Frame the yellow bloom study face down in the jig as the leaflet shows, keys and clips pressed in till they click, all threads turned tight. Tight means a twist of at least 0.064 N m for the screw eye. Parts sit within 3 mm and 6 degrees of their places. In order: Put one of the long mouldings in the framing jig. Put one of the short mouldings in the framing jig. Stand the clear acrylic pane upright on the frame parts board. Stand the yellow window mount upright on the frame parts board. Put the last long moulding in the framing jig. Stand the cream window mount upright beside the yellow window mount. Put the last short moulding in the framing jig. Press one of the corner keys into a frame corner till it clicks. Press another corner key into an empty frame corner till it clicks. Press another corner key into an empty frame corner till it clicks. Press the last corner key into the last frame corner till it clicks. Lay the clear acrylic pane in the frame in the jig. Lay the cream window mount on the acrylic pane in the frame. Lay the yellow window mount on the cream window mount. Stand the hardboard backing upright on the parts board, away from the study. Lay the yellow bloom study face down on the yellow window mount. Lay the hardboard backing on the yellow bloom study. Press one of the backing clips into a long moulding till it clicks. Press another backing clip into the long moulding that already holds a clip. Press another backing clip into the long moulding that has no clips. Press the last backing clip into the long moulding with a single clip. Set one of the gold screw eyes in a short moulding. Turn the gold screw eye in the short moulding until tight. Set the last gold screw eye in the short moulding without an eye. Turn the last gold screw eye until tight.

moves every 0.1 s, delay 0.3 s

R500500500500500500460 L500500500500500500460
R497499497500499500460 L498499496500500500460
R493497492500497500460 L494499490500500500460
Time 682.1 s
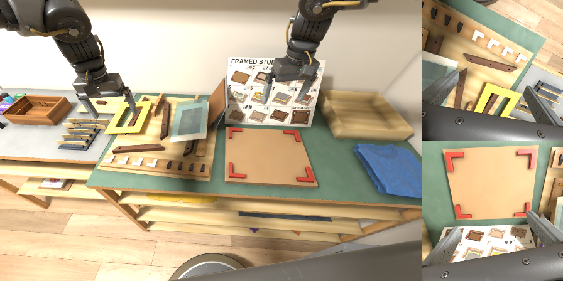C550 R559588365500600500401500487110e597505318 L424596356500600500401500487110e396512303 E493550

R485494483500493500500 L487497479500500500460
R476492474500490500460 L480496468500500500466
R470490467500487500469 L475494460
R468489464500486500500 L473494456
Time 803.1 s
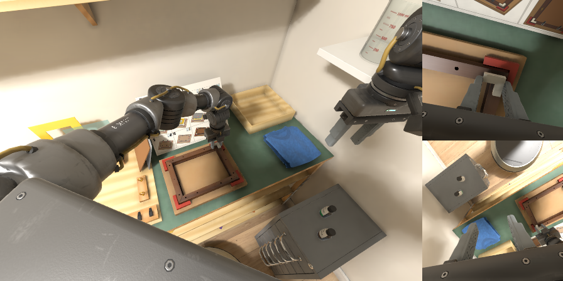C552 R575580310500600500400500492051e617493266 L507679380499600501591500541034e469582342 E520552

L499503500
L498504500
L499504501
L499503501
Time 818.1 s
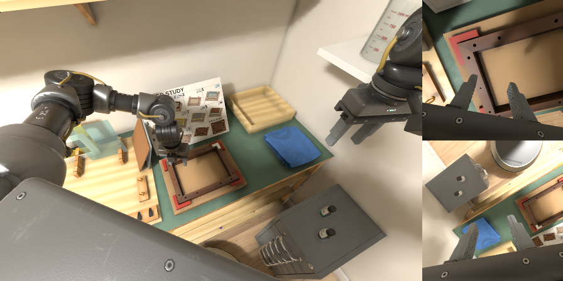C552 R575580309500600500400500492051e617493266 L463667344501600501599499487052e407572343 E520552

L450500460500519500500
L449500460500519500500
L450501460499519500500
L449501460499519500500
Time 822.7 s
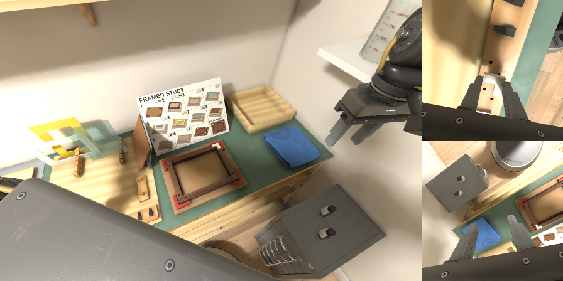C552 R575580310500600500400500492051e617493266 L390679283500600500536500407034e352556288 E520552

L558498524500499500500
L557498524
L557498525
L557498524
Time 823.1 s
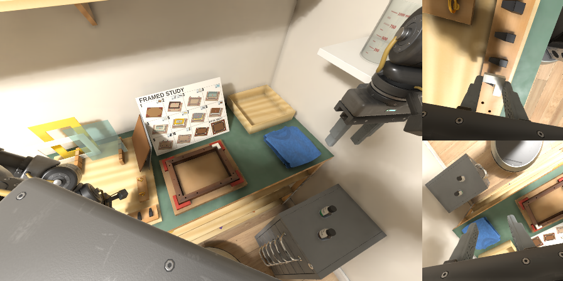C552 R575580309500600500400500492051e617493266 L414678293501600500536500407034e359568301 E520552

L558498524500499501500
L558498524
L557498524
L557498523
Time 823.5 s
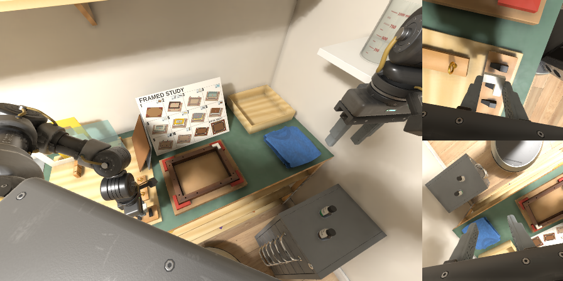C552 R575580309500600500400500492051e617493266 L437677302501600500537500407034e380581322 E520552

L558498523500499500500e564496528
L558498524e563490524
L557497524500499500500e558490518
L557497523
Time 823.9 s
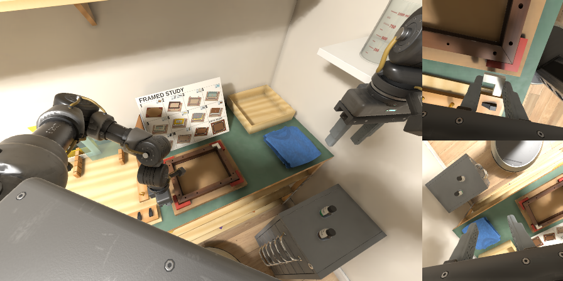C552 R575580309500600500400500492051e617493266 L460676312500600500538500407034e406586338 E520552

L558497524
L557498524
L557498524
L557498524501499500500
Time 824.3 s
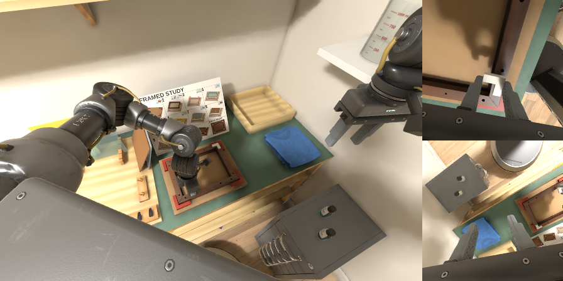C552 R575580309500600500400500492051e617493266 L483675322500600500539500408034e430583346 E520552

L558497524
L555499523
L548503520500499499500
L536508515
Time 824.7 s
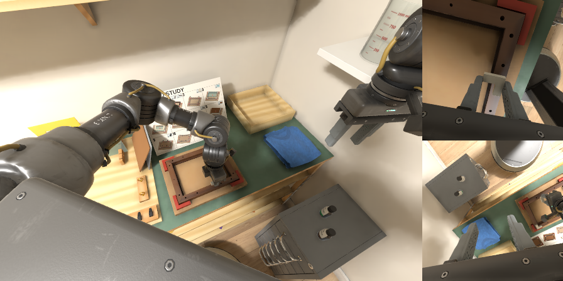C552 R575580309500600500400500492051e617493266 L507675332499600500539500408034e451582346 E520552

L520507508
hold
hold
hold
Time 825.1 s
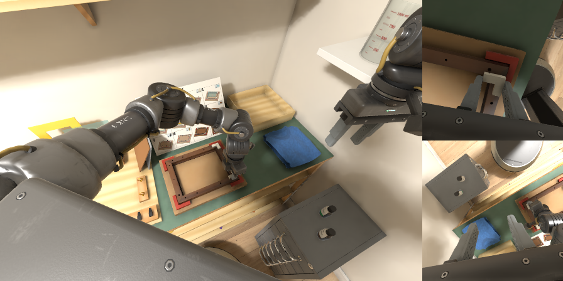C552 R575580309500600500400500492051e617493266 L524676339500600500540500408034e469581342 E520552

hold
hold
hold
hold
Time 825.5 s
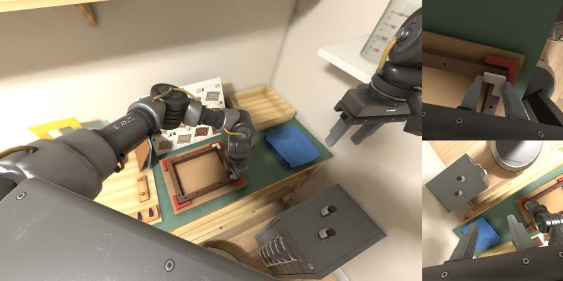C552 R575580309500600500400500492051e617493266 L525677340500600500540500408034e471582342 E520552

L499500499
hold
hold
hold
hold
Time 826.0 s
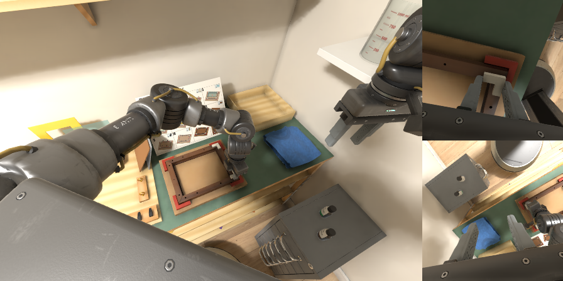C552 R575580309500600500400500492051e617493266 L525677339500600500540500408034e470582342 E520552

L500502500500499500500
L500505500
L500506500
L500504500
L501504500
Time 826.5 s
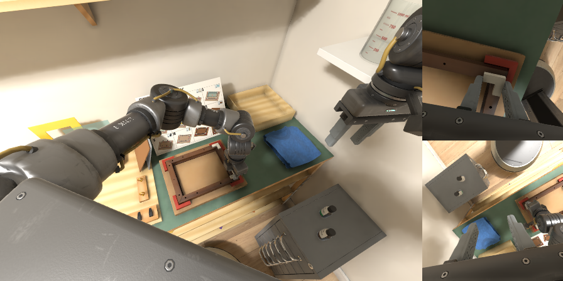C552 R575580309500600500400500492051e617493266 L525677339500600500541500409034e470582342 E520552

L500504500
L500505500
L500506500
L500508500500501500500
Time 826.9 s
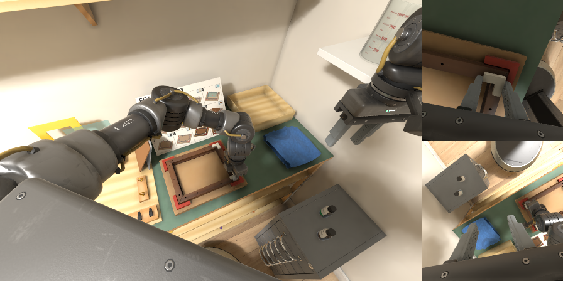C552 R575580310500600500400500492051e617493266 L525679340500600500541500409034e471583341 E520552

L500509500
L500511500
L500513500
L500513500
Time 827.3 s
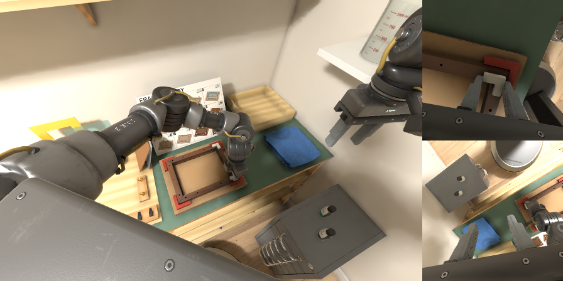C552 R575580310500600500400500492051e617494266 L525680340500600500540500409034e471583341 E520552

L500501501
hold
hold
L500501500
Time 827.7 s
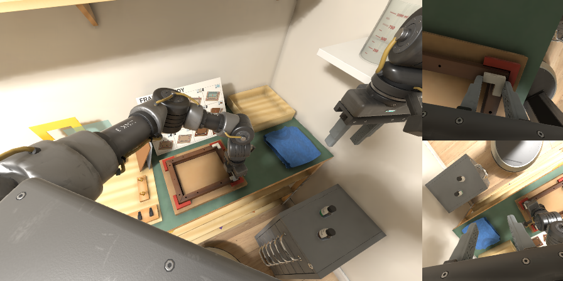C552 R575580310500600500400500492051e617494267 L525681340500600501540500409034e472584342 E520552

hold
hold
L500501499500500500510
L500501499500500500508
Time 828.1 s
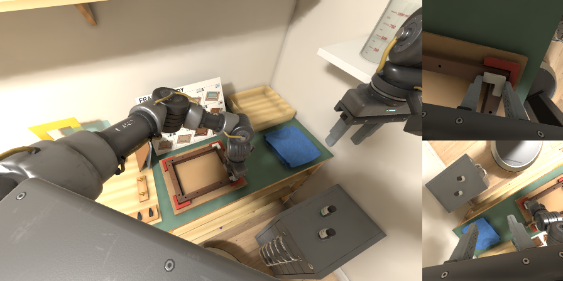C552 R575580309500600500400500492051e617493266 L525681340500600500540500409034e471584341 E520552

hold
hold
hold
hold
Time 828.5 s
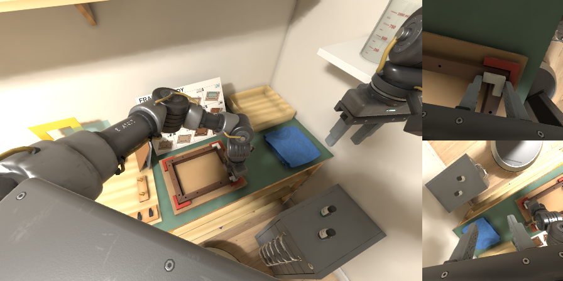C552 R575580309500600500400500492051e617493266 L525681339500600500540500409042e471584341 E520552

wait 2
L500495500
L499490500
L492486497
L483485493
L468488487
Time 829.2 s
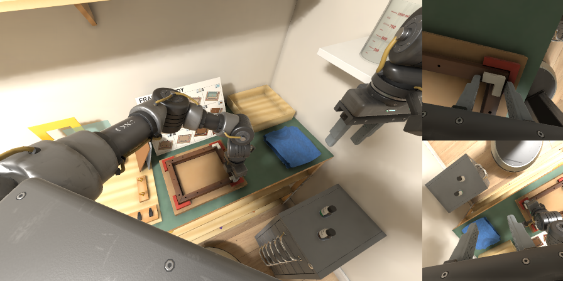C552 R575580309500600500400500492051e617493266 L525680339500600500540500408042e471584341 E520552

L455494482500501501510e463490512
R499500500 L445499478e458491511
L443501476e454496508
L441502474499500500500
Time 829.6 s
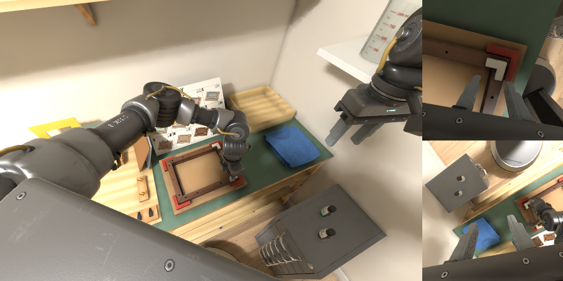C552 R575580309500600500400500492051e617493266 L518675337500600501540500408042e463581344 E520552

L441502475
L441501476
L442501476499501501500
L442502476
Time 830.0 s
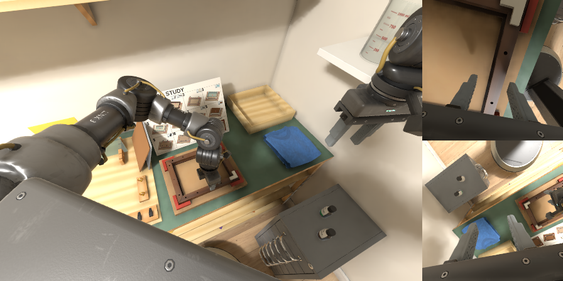C552 R575580309500600500400500492051e617494266 L496675327500600501539501408052e445580347 E520552

L442502476
L442501475500501500500
L442501475e441499479
L441501476e437496473
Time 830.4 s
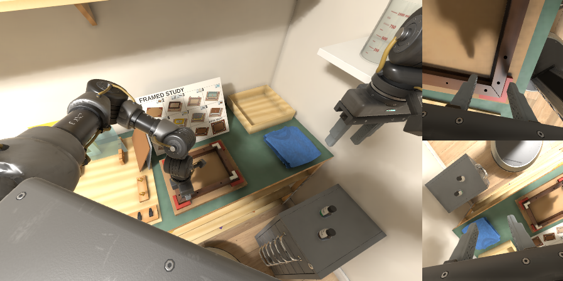C552 R575580309500600500400500492051e617493266 L472675318500600500539500408052e424581345 E520552

L441502476e433494466
L442502475e431491458
L442501475500501500500
L442501475
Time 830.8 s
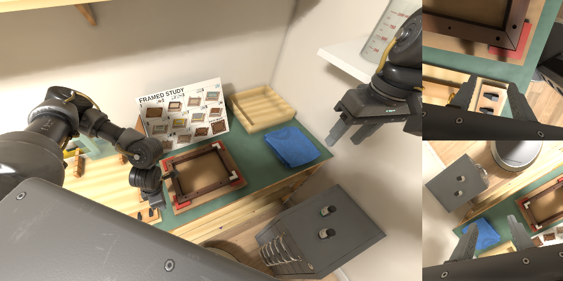C552 R575580309500600500400500492051e617494266 L449676308500600500538500407052e400581337 E520552

L442501476
L441501476
L442501477500501500500
L442501476
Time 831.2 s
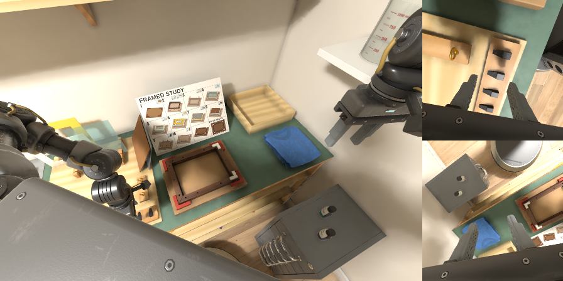C552 R575580309500600500400500492051e617494266 L426677298500600500537500407052e373576317 E520552

L443501477
L443501476
L443501476500501499500
L443501476
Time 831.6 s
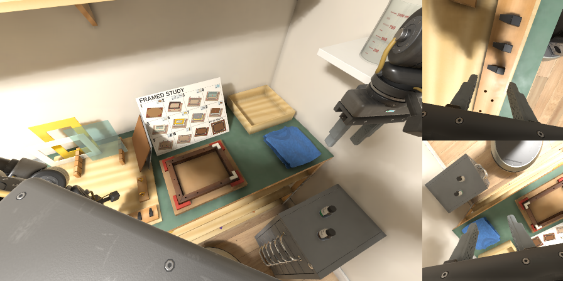C552 R575580310500600500400500492051e617494266 L402677288499600500537500407052e355562295 E520552

L446502478
L455508482
Re499500500 L467513487e502507509
L483510493
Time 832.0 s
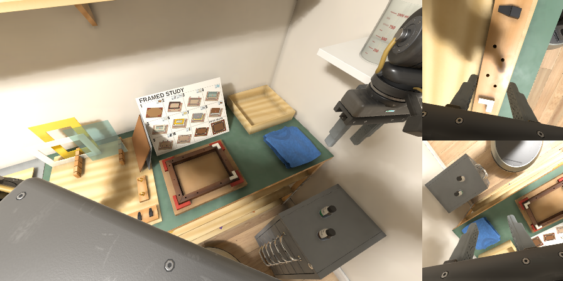C552 R575580310500600500400500492051e617494266 L378678278500600500536500407052e350550283 E520552

hold
hold
L501500499
hold
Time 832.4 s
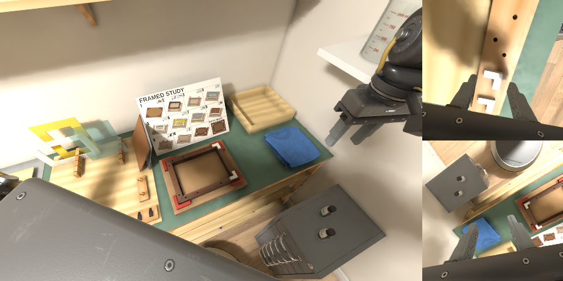C552 R575580309500600500400500492051e617493266 L364681272500600499536499407052e351550284 E520552

hold
L499506500500501500500
L499512500
L499515500
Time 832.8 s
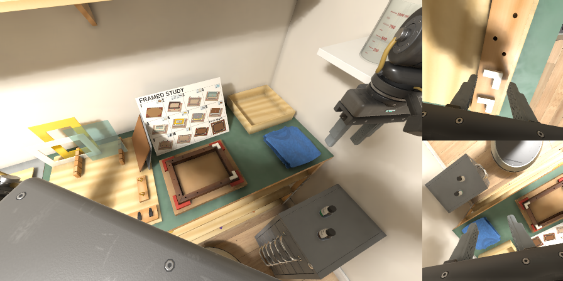C552 R575580310500600500400500492051e617493266 L364681272500600500536500407052e351551284 E520552

L499513500
L500508500
hold
hold
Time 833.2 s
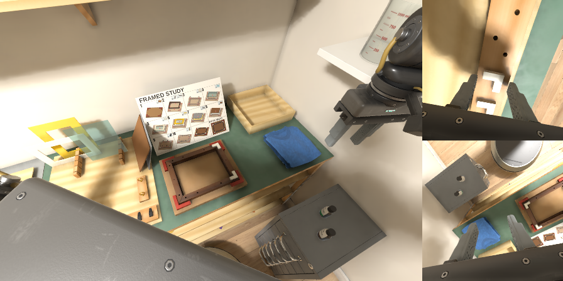C552 R575580309500600500400500492051e617493266 L363685272500600500535500406052e351555286 E520552

L500499500500500501460
L500499500500500500460
L500500500500500500460
L500500499500501500462
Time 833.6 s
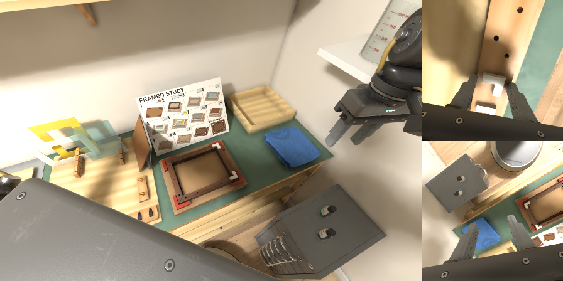C552 R575580309500600500400500492051e617493266 L363687272500600500535500406052e352557287 E520552

hold
L500500500500500500500
hold
hold
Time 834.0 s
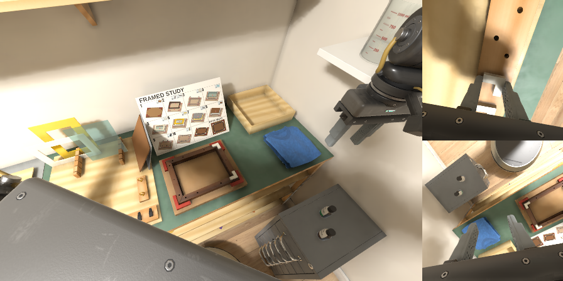C552 R575580309500600500400500492051e617493266 L363687272499600500534500406034e352557287 E520552

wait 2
L500496500
L501490499
L503482495
L506477488500499500500
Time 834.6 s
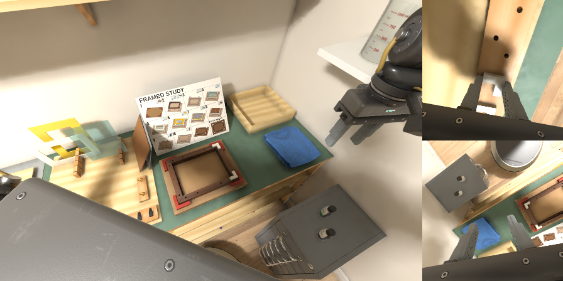C552 R575580309500600500400500492051e617493266 L363687272500600500534500406034e352557287 E520552

L510475475
L515477462
L519478458500499500500
L521476463500496500500
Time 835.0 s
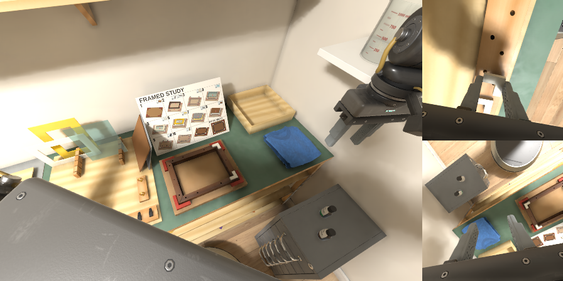C552 R575580309500600500400500492051e617493266 L365681270499600500535500406034e351551284 E520552

L524470483500492500500
L526467504500486499500
L528471523500479499500e502467495
L529479533500473500500e503475498
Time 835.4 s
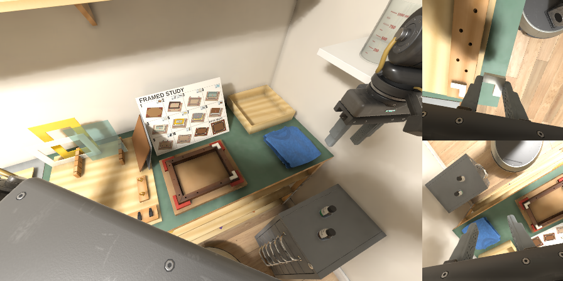C552 R575580310500600500400500492051e617493266 L371671255499600500537500407034e350549283 E520552

L530489539500468500500
L531496542500464500500
L531500541500462500500
L530501540500462500500
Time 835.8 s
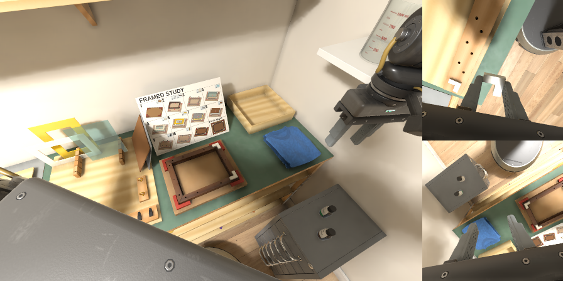C552 R575580310500600500400500492051e617493266 L382660261499600500561500421034e351537281 E520552

L530501539500462500500
L530500539500462500500
L530500540500462501500
L530500541500462501500
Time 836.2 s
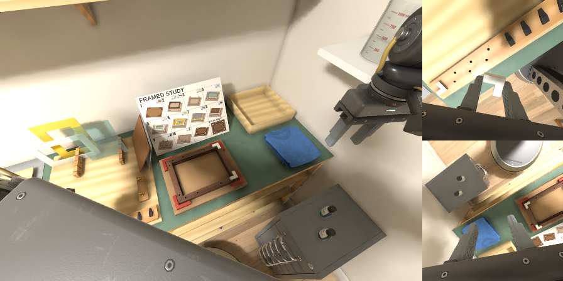C552 R575580309500600500400500492051e617493266 L395659278500600500592500461034e352540285 E520552

L530500541500462501500
L530501541500461501500
L531501541500461501500
L531501541500461501500e528532537
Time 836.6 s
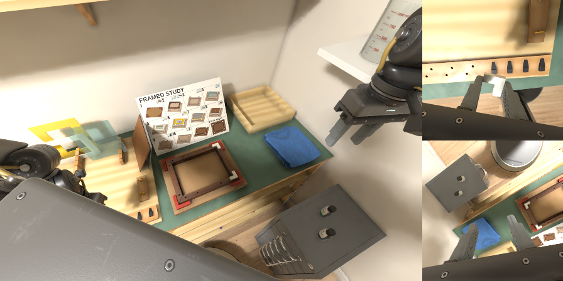C552 R575580310500600500400500492051e617493266 L407659294500600500599500512034e354556293 E520552

L531501540499462501500e529518540
L532500542500461501500e532509542
L532500541500461500500e533503539
L531500541500461500500e533497537
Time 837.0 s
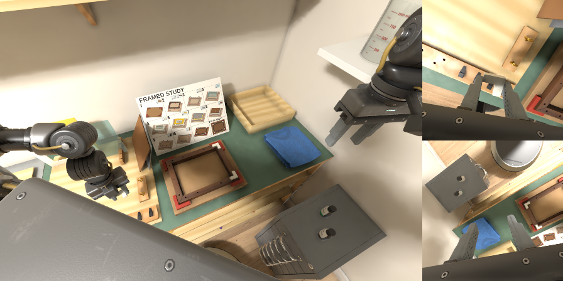C552 R575580309500600500400500492051e617493266 L420659311500600500579500561034e363572305 E520552

L531500540500462500500e532492535
L531500540500463500500e535488534
L531503540501463500500e538487533
L530508539501465500500e537486530
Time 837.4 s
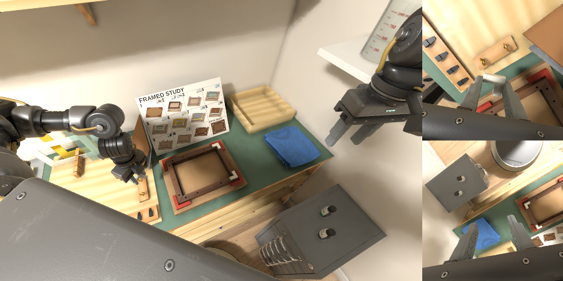C552 R575580309500600500400500492051e617493266 L432659328500600499536501593034e376574321 E520552

L528519537501471500500e537496525
L525529534500477500500e535510518
L518537525500484500500e530520511
L513537517501490500500e522525504
